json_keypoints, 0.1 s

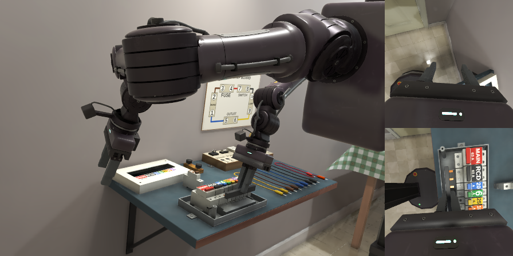R 327 14 80, 0 31 -95, 100 0 0, 9. L 446 406 157, 30 14 -94, 90 -36 23, 63. Base. Camera -228 791 458, 70 -68 -22, -67 -73 12
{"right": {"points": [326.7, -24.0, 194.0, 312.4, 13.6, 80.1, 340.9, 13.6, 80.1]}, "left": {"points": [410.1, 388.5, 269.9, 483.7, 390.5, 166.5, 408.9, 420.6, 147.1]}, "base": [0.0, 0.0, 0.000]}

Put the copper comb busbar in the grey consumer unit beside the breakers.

{"right": {"points": [326.1, -25.6, 171.7, 316.5, 14.0, 58.4, 336.6, 14.1, 58.5]}, "left": {"points": [410.2, 388.2, 270.0, 483.9, 390.2, 166.6, 409.0, 420.3, 147.2]}, "base": [-0.1, 0.0, 0.000]}
